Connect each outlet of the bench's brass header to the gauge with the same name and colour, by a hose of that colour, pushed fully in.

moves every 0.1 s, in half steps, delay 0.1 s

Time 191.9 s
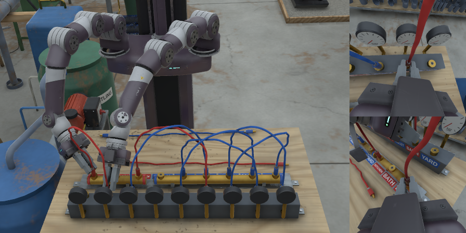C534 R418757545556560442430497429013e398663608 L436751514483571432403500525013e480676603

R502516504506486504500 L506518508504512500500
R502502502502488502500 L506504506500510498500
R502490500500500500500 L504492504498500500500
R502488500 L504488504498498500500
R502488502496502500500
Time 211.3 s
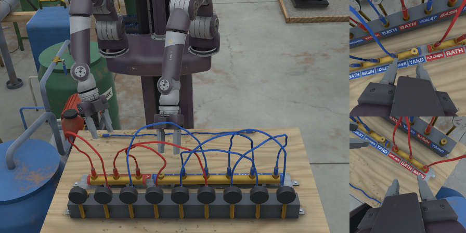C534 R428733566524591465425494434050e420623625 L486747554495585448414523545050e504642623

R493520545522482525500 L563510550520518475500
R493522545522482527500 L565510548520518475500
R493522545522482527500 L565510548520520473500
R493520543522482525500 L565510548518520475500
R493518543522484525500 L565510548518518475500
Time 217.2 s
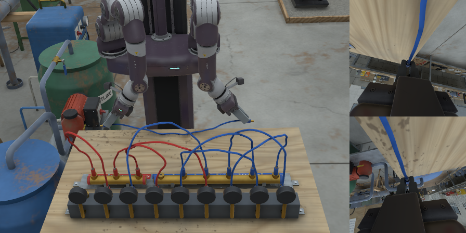C534 R421756614437577499495495400011e457643619 L559756610564577496500505600012e522643607

hold
L498498502
R498498500 L498496502
R496492494498502496500 L494492494498498504500
R491486485496506492500 L485484483497496510500
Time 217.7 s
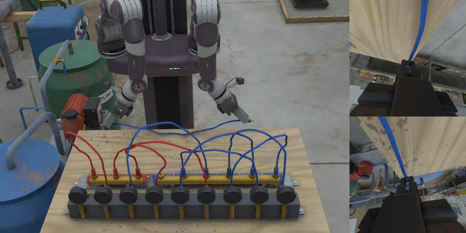C534 R421756614437578500494495400011e456642619 L559756610563577496500505600012e522642608

R484476471493510486500 L474474470497494518500
R477468459493512478500 L467466460495492522500
R473460452490514475500 L461460450494490528500
R473454446488518475500 L454454445494488532500
R472454444488518473500 L454452441494488532500
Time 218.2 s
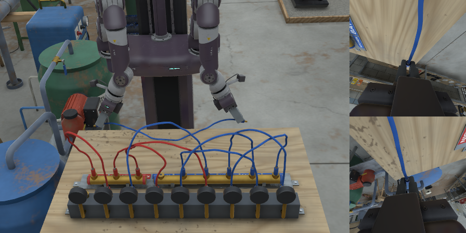C534 R416748603453588500482490402011e442631621 L550747599546589497491508599012e523630613

R474456443488518473500 L452454441494488532500
R476456441486518473500 L448458439492488533500
R478458441486518473500 L448460439492488533500
R480458441486516473500 L448460441492488533500
R480460441484516473500 L446460441490486533500
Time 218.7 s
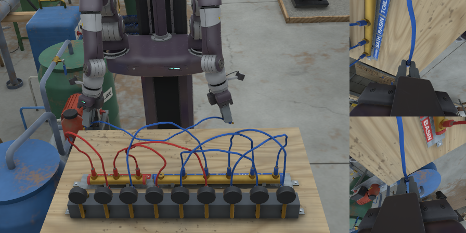C534 R409735585479598494460486410011e424620627 L535735580516599495475509596012e524618621

R478462443484518473500 L442462443490486531500
R477464445486518475500 L436464444492488531500
R473468448487516477500 L427466446492490529500
R469472450487514477500 L417470451490490527500
R465474454485514477500 L409472456490490527500
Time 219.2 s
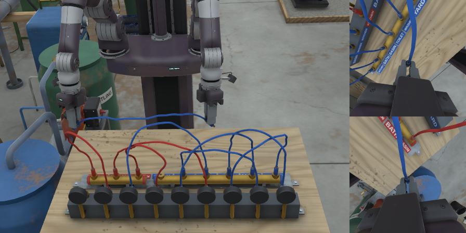C534 R402727571498599484444485419011e416620628 L518726566494599488463509592012e523618621

R465476454485514477500 L407474458492490525500
R471482452485516479500 L411482457491490525500
R483490447485516479500 L417494459490490525500
R504504438485514479500 L432512464488490527500
R524516430485514477500 L446530469488490527500
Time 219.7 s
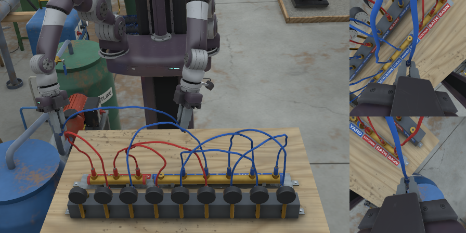C534 R394723557515594469430488430011e407624626 L495722554474594477452508587012e517620619

R539528425483514477500 L458542471488490525500
R549534421481514477500 L464550474490490525500
R553538421483514477500 L468554476488490525500
R555538420483514477500 L470554476487490523500
R555538420481516477500 L473556478487490523500
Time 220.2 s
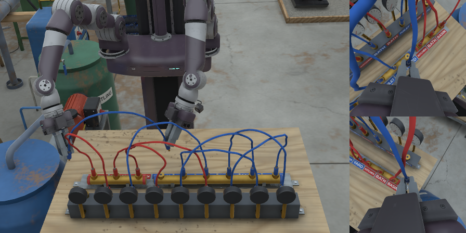C534 R405732535529583453419494441011e406638615 L484735547457583465442505582012e515629610

R551538425483514479500 L473554480487492523500
R542536441487510483500 L479550481489492519500
R531534458489508487500 L485544487493494512500
R521526477494506492500 L492532497495496508500
R511516491496504496500 L494520502
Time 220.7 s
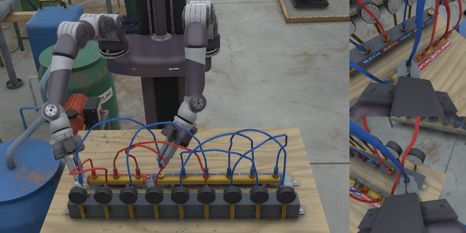C534 R415742517535571439413501450011e408655606 L478748541448572455436502577012e514644601

R508508500 L498508502
R504504502 L500504504500500502500
hold
L500500502
hold
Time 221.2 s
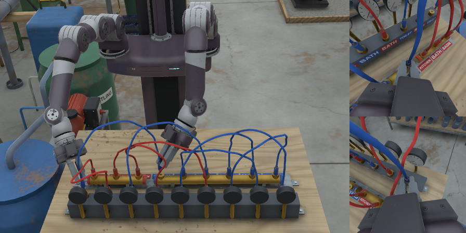C534 R416744516535570438413501451011e409658604 L477750541446571454436501577012e513647600

hold
hold
hold
R502498504
L502498504
R502496504
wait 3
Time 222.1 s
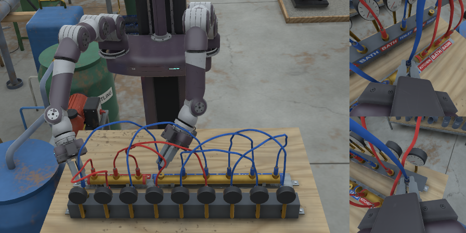C534 R416743517535570438413501451011e409658604 L477750541446571454436501577012e514647600

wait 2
R504504496498498498500 L500504504
R503510490 L500510508498500502500
R502512492 L500512506
R502510498 L502510504
R502508502 L500510502
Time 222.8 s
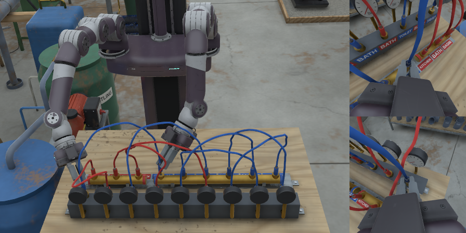C534 R416746515537569438413501450011e409661603 L477753542446570454436501577012e514649599

R502508504 L500508502
R500508504 L500508502
R500508504 L502508502
R502508504500500500500 L502508502
hold
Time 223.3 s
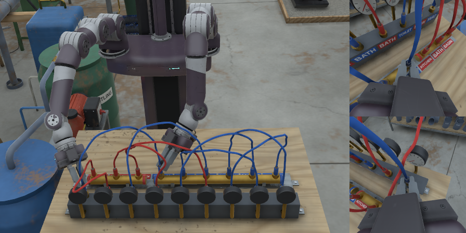C534 R416747515537569437413501450011e409663603 L477755542445569453436501577012e514651599

hold
hold
hold
R502516504504500502500 L502514502504500498500
R500524504 L502522504504500496500
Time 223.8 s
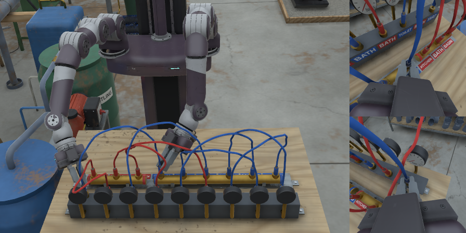C534 R416748515537568437413501451011e409664603 L477755542445570454436501577012e514652598

R500530506506498502500 L502528504504498494500
R500534506508494503500 L502532504506494494500
R502540506508484505500 L502534504508482494500
R502544504508472505500 L502536504508470494500
R500544504510466503500 L500536504510466495500
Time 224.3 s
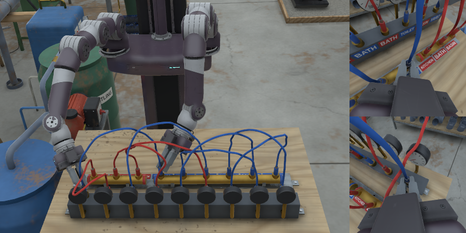C534 R416749515541569440418500443011e408668602 L477756542450569448429502571012e512653598

R500544504510470503500 L500536504512470495500
R502544504508496505500 L502534504512494495500
R504542506508522505500 L502532504510520495500
R504540506510532505500 L504532502508532494500
R504538506510528503500 L504530502508530494500
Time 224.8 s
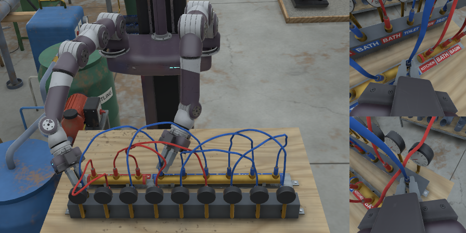C534 R416750515544569442421499439013e406673602 L477757542452570447426501567012e509653599

R502530504508506502500 L502524502506506494500
R502520504506486500500 L502516502504486496500
R500506502502490498500 L500504500504488498500
R502494502500502498500 L500490500502500502500
R502490500 L500488500
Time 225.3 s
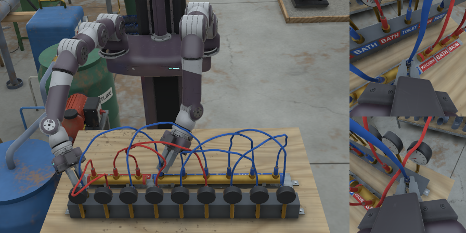C534 R416750515544569442419502441013e406670602 L477758542451571449428501569011e511653599

hold
L500488500
hold
R502492502
R502504502498500502500 L502498500496500500500
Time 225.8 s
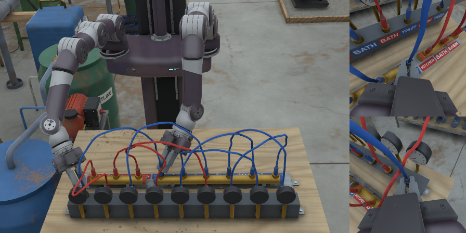C534 R416750515543569442418502442013e407668603 L477758542451571450429500570011e511652599

R502516504502502504500 L502506502498500500500
R502524504504514504500 L502508502
R504530506506528502500
R504532506506534502500
R502532506506530502500
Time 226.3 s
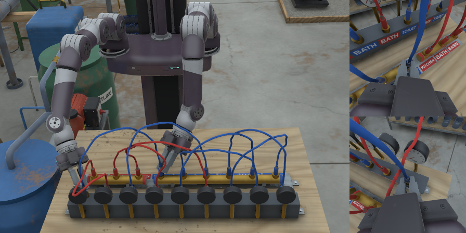C534 R416750515533569436411500454013e409666602 L477758542450570449429501570011e511654599

R502530506508504502500
R502530506508480502500
R500530506506468504500
R500528506506472504500
R502524506506496502500 L502508502502500498500
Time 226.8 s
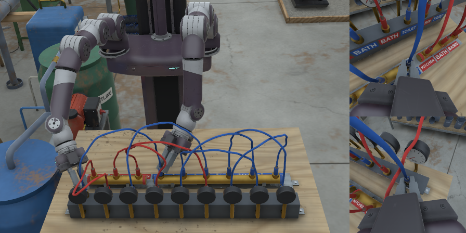C534 R416751515538569439415500447013e408667602 L477758542450570449429501570011e511653599

R502516504504518500500
R502504504502514498500 L502504500
R502494502500502498500 L502498500500500500500
R502490502500498498500
hold
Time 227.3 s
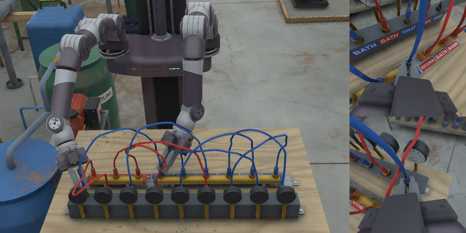C534 R416751515535569437413501451013e409666603 L477758542450570450429500571011e511653599

hold
hold
R502490502498498498518 L500498500498500500520
hold
hold
hold
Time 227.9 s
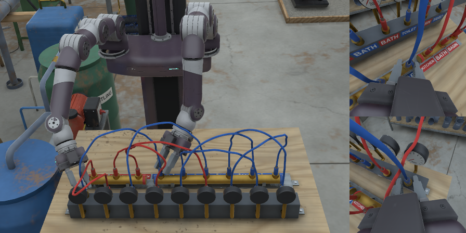C534 R416749514536568437413501451031e409665603 L477757542450570449429501571031e511653599

R498502506 L504500506
R495498510 L507496512
R487492521 L509488523
R480488531 L512480537500498500500
R471486542 L515474543
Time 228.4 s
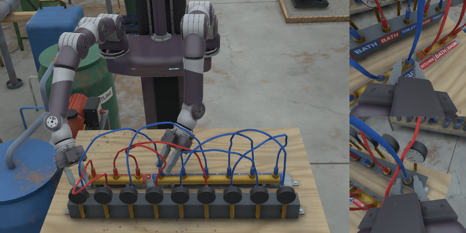C534 R415749516537568437413501451031e407663604 L478756544450570449429501570031e512651600

R459488557502502502500 L515472543
R454490569 L516474539500498498500
R451492579 L516476531
R447494585500500502500 L513476523
R445494590 L515478519502498500500
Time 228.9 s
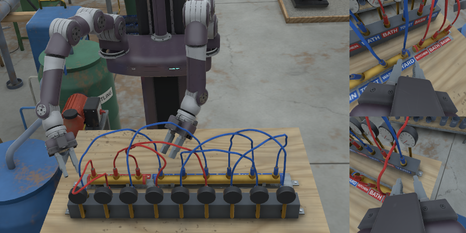C534 R404746533536569437413501451031e400653611 L483749554452570448428502569031e514642605

R452490593502502502529 L517482521502496498529
R462484595504502504500e472452540 L522482527502494498500e510482527
R472478598508502505500e479446541 L528482534506492496500
R480472599512504507500 L533486542510490493500
R488472597514506507500 L535494548512488493500e508474532
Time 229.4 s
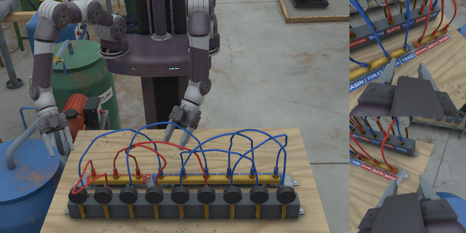C534 R392742558532571438412499453060e392640623 L488744561456573447425502566060e517635612

R494474595516506507500e507444546 L535498548514488493500e506480540
R497478578516504507500 L531498540514490493500e504484536
R497486554514502505500 L522500527510492493500
R498494534510500501500 L513502517508496496500
R499496516 L506500508504498498500
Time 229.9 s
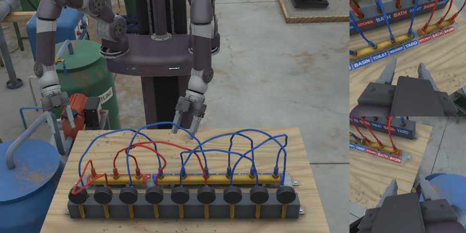C534 R390736580525581446410499457060e394627634 L497743572466581452419500558060e519630620

R500498508502500500500
hold
hold
hold
hold
